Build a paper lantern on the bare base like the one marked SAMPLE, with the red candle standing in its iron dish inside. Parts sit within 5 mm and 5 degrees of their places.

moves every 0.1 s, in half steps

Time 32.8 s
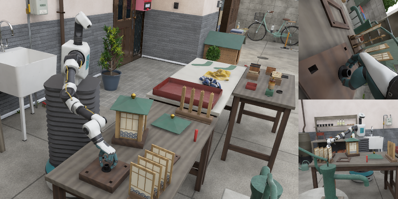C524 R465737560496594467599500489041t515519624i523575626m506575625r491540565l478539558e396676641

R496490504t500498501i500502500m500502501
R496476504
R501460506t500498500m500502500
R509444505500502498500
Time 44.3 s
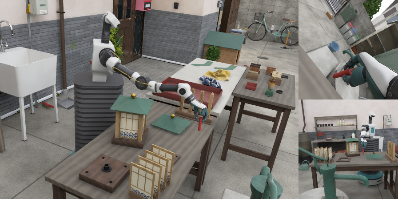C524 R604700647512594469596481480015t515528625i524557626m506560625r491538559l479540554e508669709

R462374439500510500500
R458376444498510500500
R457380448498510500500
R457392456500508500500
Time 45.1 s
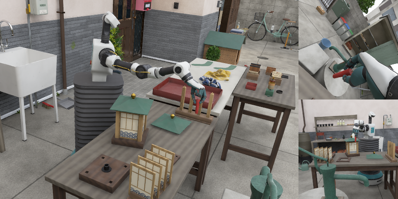C524 R591662628509594468594482471015t515528625i524557626m506560625r491538559l479540554e508645701

R479468492
R488480497
hold
hold
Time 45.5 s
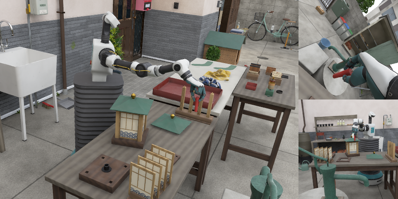C524 R589659627508594468594482470015t515528625i524557626m506560625r491538559l479540554e507642700

hold
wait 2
R493496507
hold
hold
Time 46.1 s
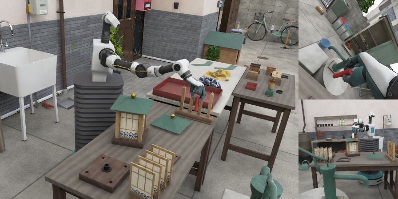C524 R589659627508594468594482470015t515528625i524557626m506560625r491538559l479540554e507643700

R492498505
hold
hold
B500500499
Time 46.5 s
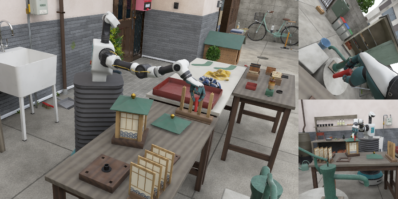C524 R589659627508594468594482470015t515528625i524557626m506560625r491538559l479540554e507644700

B500500491
B500500475
B500499458
B500499445
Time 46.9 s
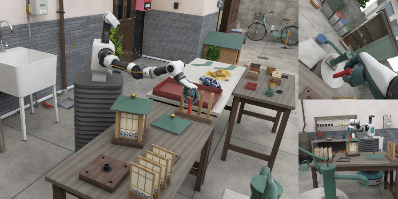C524 R574659613505594467591482462015t515528625i524557626m506560625r491538559l479540554e501644694

B499499437
B499499434
B500499437
B500500447
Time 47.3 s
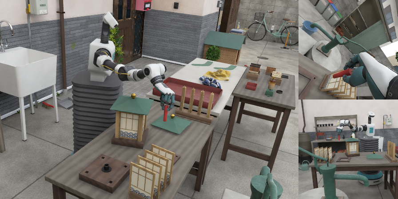C524 R536659587499594467582482446015t515528625i524557626m506560625r491538559l479540554e481644681

B500500461
B500500477
hold
hold
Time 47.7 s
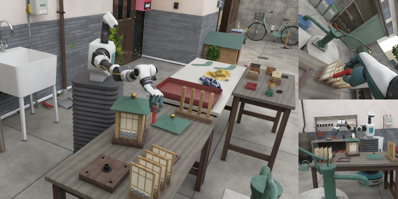C524 R525659581498594467579482441015t515528625i524557626m506560625r491538559l479540554e472644677

hold
hold
hold
hold
hold
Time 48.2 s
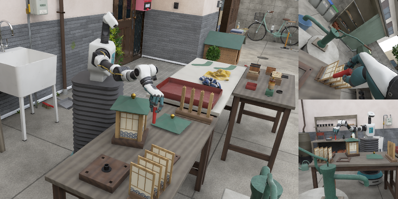C524 R525659581497594467579482441015t515528625i524557626m506560625r491538559l479540554e472644677

R488504501
R478514496500502500500
R465524489500504500500
R454532486498506498500
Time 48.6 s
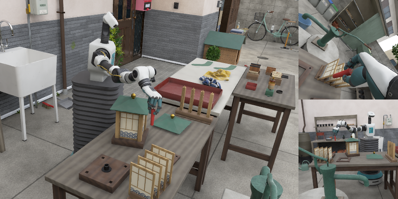C524 R522662580497594467578482440015t515528625i524557626m506560625r491538559l479540554e469648675

R442542482498506498500
R434554478500506500500
R425562473500506500500
R419574472500508500500
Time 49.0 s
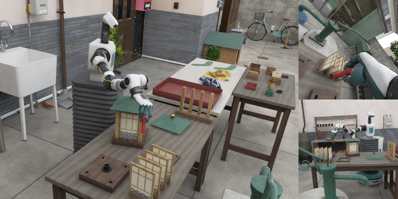C524 R509674574496594467575481437015t515528625i524557626m506560625r491538559l479540554e456660670

R417582472500516500500
R417588474500522500500
R417590474500520500500
R415586474500514500500
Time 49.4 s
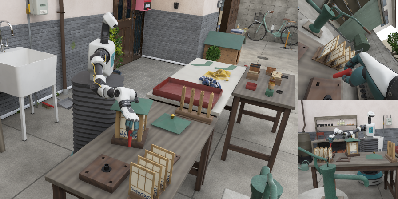C524 R493692568492594468567481428015t515528625i524557626m506560625r491538559l479540554e437667667

R409578477500508500500
R405566479500504500500
R410548483
R420536488500502500500
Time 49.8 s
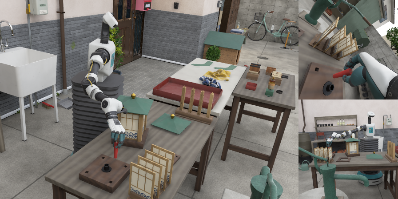C524 R475707562491594468564481425015t515528625i524557626m506560625r491538559l479540554e421663664

R437526492
R449522497
R468520501
R484518506
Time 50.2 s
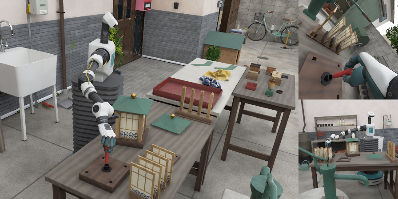C524 R465712559490594468563481425015t515528625i524557626m506560625r491538559l479540554e417659664

R497512508
hold
hold
hold
hold
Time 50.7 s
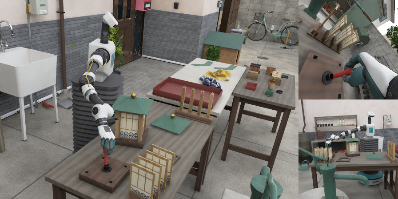C524 R465715559490594468563481425015t515528625i524557626m506560625r491538559l479540554e418662664

hold
R497494510
hold
R497492510
hold
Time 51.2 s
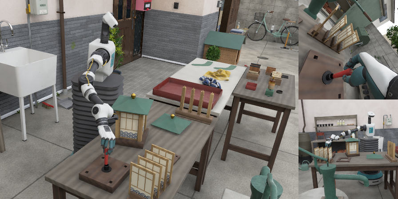C524 R465715559490594468563481425015t515528625i524557626m506560625r491538559l479540554e417661664

hold
hold
hold
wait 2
R494492503500502500500
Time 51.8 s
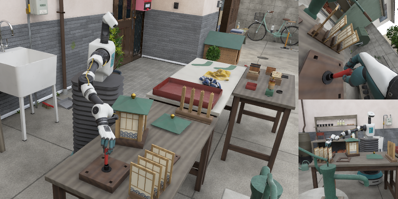C524 R465714559490594468563481425015t515528625i524557626m506560625r491538559l479540554e417660664

R492494499504502500500
R501506506510500499500
R509512513508498499500
R507510513504498500500
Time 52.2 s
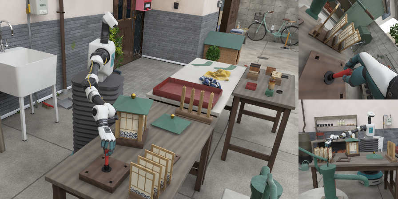C524 R466716559491596473563485424015t515528625i524557626m506560625r491538559l479540554e424666665

R499506508
R497504508
R497506508
R497504508
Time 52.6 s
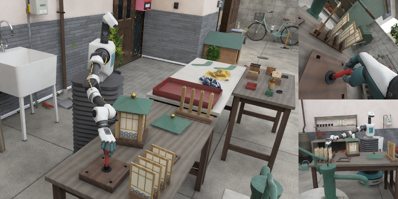C524 R466718559491596473564485424015t515528625i524557626m506560625r491538559l479540554e427667666

R497506508
R497506508
R497506508
R497504508
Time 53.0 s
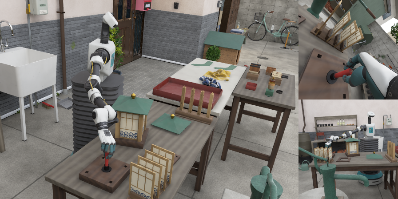C524 R465721559491596473563485424015t515528625i524557626m506560625r491538559l479540554e429668666

R499504508
R499504510
R499506510
R497504508
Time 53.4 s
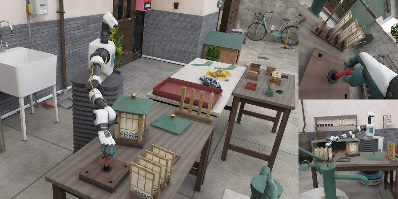C524 R466723559491596473563485424015t515528625i524557626m506560625r491538559l479540554e430669667

hold
R497496510
hold
R497496508
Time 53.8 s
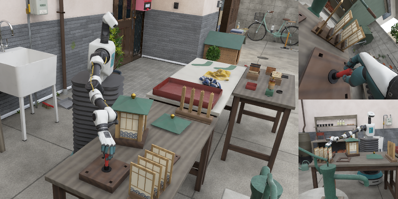C524 R465723559491596473563485424015t515528625i524557626m506560625r491538559l479540554e431670667

hold
hold
hold
Rt501506499i499497499m500498499
Rt500501500i500499500m500499500
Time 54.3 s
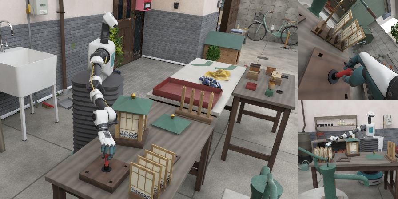C524 R466723559491596473563485424016t515528625i524557626m506560625r491538559l479540554e432669667

Rt500498500i500502500m500502500
Rt500496500i500504500m500504500
Rt500492499i501514499m500510500r500500501l500500501
Rt500492499i500514499m500510500r500501503l500499503
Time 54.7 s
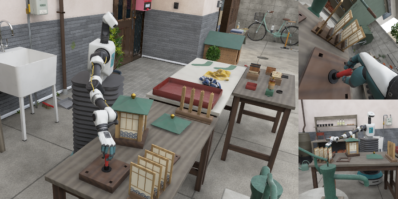C524 R466723559491596473563485424025t515524625i525563626m507565625r491538559l479540554e432670667

Rt500498499i499509499m500507500r500500503l500499504
Rt500501500i499503500r499502505l500499504
Rl500500502
Rl500500502
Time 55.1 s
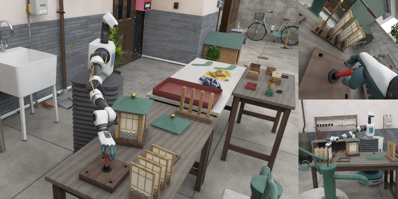C524 R466723559491596473563485424035t515521624i524572625m507572625r490539564l478539558e432670667

Rt500501500i500499500r500501501
Rr500501501
hold
R497492508t500495500i500505500m500505500r500500501
R497480508t500494500i500506500m500506500
R497466508
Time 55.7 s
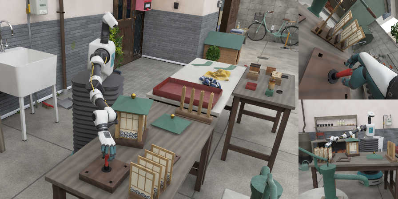C524 R466722559491596473563485424042t515519624i524575625m507575625r490540566l478539560e431669666

R497450510
R503442512
R526444524502492502500
R554454537503482506500
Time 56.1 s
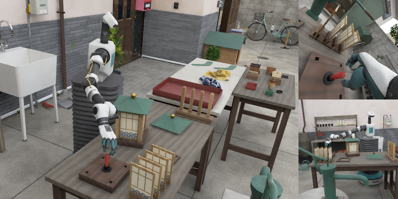C524 R468713560491596473565486425046t515516624i524577625m507577625r490540566l478539560e424664665

R579456548503474510500
R592452555503470510500
R601442562503466510500
R601432566501464510500
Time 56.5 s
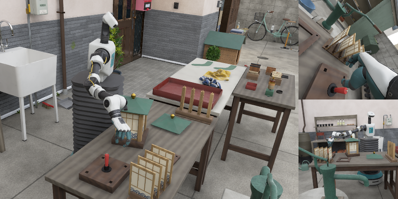C524 R486704570490596473579492440046t515516624i524577625m507578625r490540566l478539560e429665665

R599422569501462508500
R593418571503462508500
R587418572502462504500
R586418576504460502500
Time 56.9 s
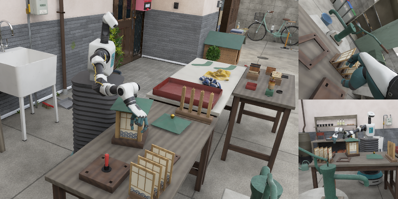C524 R506688583492596472593497463046t515516624i524577625m507578625r490540566l478539560e443665667

R584424580508460499500
R585432586510460497500
R585442590512460497500
R588448596512458497500
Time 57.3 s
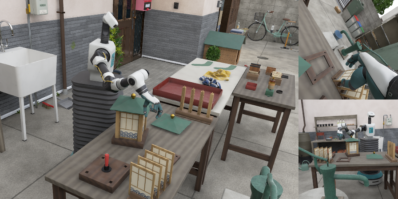C524 R524675600500597476600497491046t515516624i524577625m507578625r490540566l478539560e459660672

R588454600512458495500
R586460602510460495500
R582468602508464497500
R583472606504466498500
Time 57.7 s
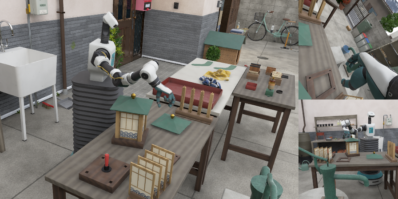C524 R543667620508598484598495519046t515516624i524577625m507578625r490540566l478539560e473654679

R581476611502468500500
R579480613498468500500
R578484617496470500500
R572490617494474501500
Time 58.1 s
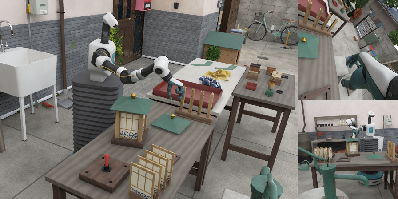C524 R560664643512598486591495541046t515516624i524577625m507578625r490540566l478539560e485652689

R570494622492476499500
R568500622492478499500
R564504622492478499500
R561508625492480497500
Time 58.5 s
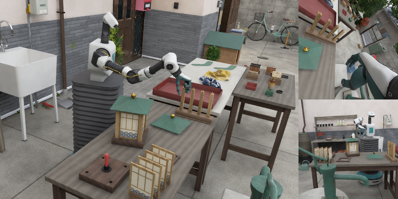C524 R575664667515597482583498555046t515516624i524577625m507578625r490540566l478539560e494655702

R559512627491480495500
R557514627493480495500
R553512627493480495500
R549514628493482493500
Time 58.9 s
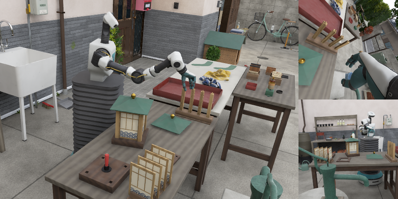C524 R587667693521596479574498567046t515516624i524577625m507578625r490540566l478539560e501660717

R549514630495480490500
R547514628495480490500
R545514630495478492500
R541516631493478491500
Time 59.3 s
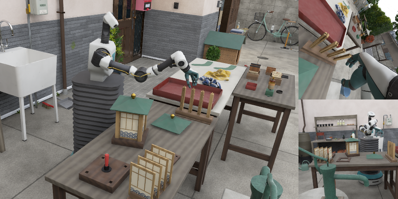C524 R597671719529593479564497577046t515516624i524577625m507578625r490540566l478539560e504662732

R539516631493476491500
R534518625493478491500
R527518612493480491500
R520522597495482490500
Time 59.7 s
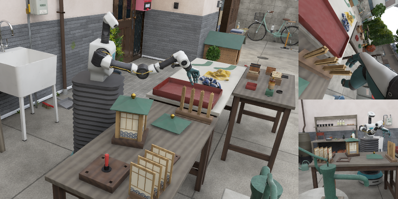C524 R605675745538590480551498586046t515516624i524577625m507578625r490540566l478539560e506660747

R513528575495486492500
R509534555497490494500
R503534532498494498500
R499528512
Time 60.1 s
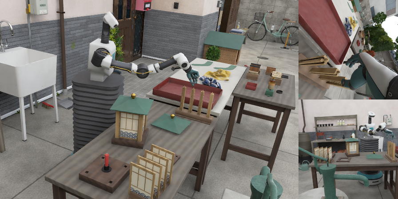C524 R608682756543588481544498590046t515516624i524577625m507578625r490540566l478539560e505662753

R496514502
hold
R498498502
hold
